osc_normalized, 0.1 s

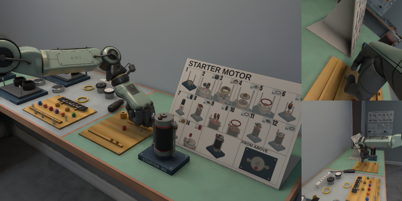R 620 266 29, 3 -2 -100, 80 -59 4, 5, tips 22 39 129, 24 74 130, 8 53 89, -13 48 79. Base. Camera 764 -689 580, -10 90 -42, 99 11 -1

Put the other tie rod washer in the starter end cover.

[-0.001, 0.000, -0.032, 0.000, 0.000, 0.000, 0.92, 0.000, 0.000, 0.000, 0.000, 0.000, 0.000, 0.000, 0.000, 0.000, 0.000, 0.000, 0.000, 0.000, 0.000, 0.000]
